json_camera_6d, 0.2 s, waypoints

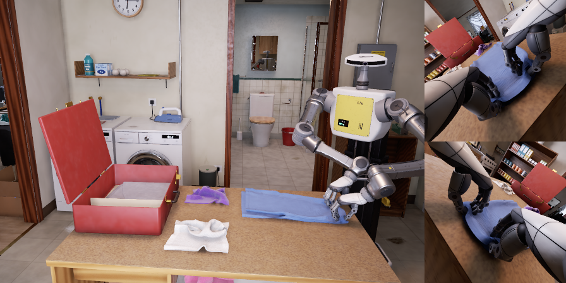R 589 310 1589, -13 98 17, -94 -7 -34, 13, tips 17 41 131, 24 68 134, 6 72 134, -11 72 131. L 579 338 1482, -12 92 36, 92 24 -31, 14, tips 17 -40 131, 24 -69 134, 7 -73 134, -11 -72 131. Base. Camera 729, 1 -96 -27
{"right": {"position": [0.589, 0.310, 1.589], "rotation": [0.318, 0.208, -0.925, -0.938, -0.070, -0.338], "gripper": 0.013, "thumb": [0.017, 0.041, 0.131], "index": [0.024, 0.068, 0.134], "middle": [0.006, 0.072, 0.134], "ring": [-0.011, 0.072, 0.131]}, "left": {"position": [0.579, 0.338, 1.482], "rotation": [0.379, -0.292, 0.878, 0.917, 0.244, -0.315], "gripper": 0.014, "thumb": [0.017, -0.040, 0.131], "index": [0.024, -0.069, 0.134], "middle": [0.007, -0.073, 0.134], "ring": [-0.011, -0.072, 0.131]}, "base": [0.000, 0.000, 0.000]}

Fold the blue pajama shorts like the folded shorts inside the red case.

{"right": {"position": [0.590, 0.314, 1.590], "rotation": [0.319, 0.209, -0.925, -0.938, -0.072, -0.339], "gripper": 0.028, "thumb": [0.014, 0.028, 0.134], "index": [0.025, 0.074, 0.135], "middle": [0.006, 0.074, 0.135], "ring": [-0.011, 0.075, 0.131]}, "left": {"position": [0.578, 0.341, 1.483], "rotation": [0.380, -0.295, 0.877, 0.915, 0.256, -0.310], "gripper": 0.028, "thumb": [0.015, -0.027, 0.134], "index": [0.025, -0.074, 0.136], "middle": [0.007, -0.074, 0.135], "ring": [-0.011, -0.075, 0.131]}, "base": [0.000, 0.000, 0.000]}
